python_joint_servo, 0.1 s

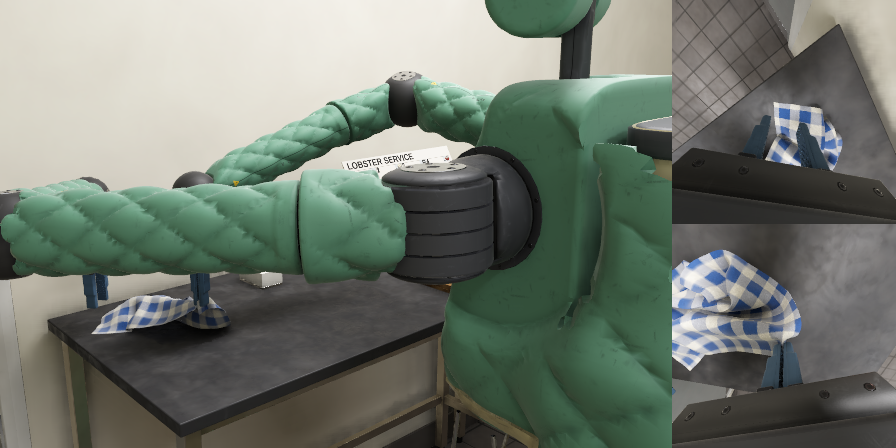R joints 100 5 -109 92 -80 71 -35, 711 218 92, -1 1 -100, -88 -47 0, 2. L joints 87 46 -94 82 88 -83 78, 904 349 72, 0 0 -100, 67 -74 0, 37. Torso joints 676. Base. Camera -460 851 583, 74 -62 -25, -64 -77 -1
right.servo_j([1.752, 0.089, -1.910, 1.598, -1.395, 1.238, -0.609])
right.gripper.move(0.002)
left.servo_j([1.516, 0.806, -1.645, 1.434, 1.538, -1.450, 1.370])
left.gripper.move(0.037)
torso.move(0.676)
base.move(0.000, 0.000, 0.000)

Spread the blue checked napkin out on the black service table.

right.servo_j([1.752, 0.089, -1.910, 1.599, -1.395, 1.238, -0.609])
right.gripper.move(0.000)
left.servo_j([1.488, 0.786, -1.666, 1.408, 1.530, -1.407, 1.471])
